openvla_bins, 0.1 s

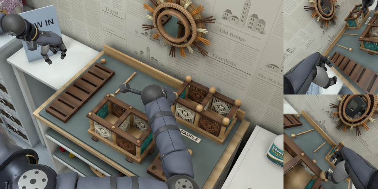R 57 54 1223, -1 65 76, 37 -71 60, 20, tips 15 22 124, 15 72 125, 7 43 74, -10 40 66, -21 39 60. L -325 -136 1311, -1 65 76, -85 40 -35, 21, tips 15 -22 125, 15 -72 126, 6 -43 74, -10 -40 66, -21 -39 60. Base. Camera 1931, 1 -65 -76

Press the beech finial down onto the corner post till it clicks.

129 129 130 128 128 128 57 128 128 128 128 128 128 128 128 128 128 128 128 128 128 128 128 128 128 128 128 128 55 128 128 128 128 128 128 128 128 128 128 128 128 128 128 128 128 128 128
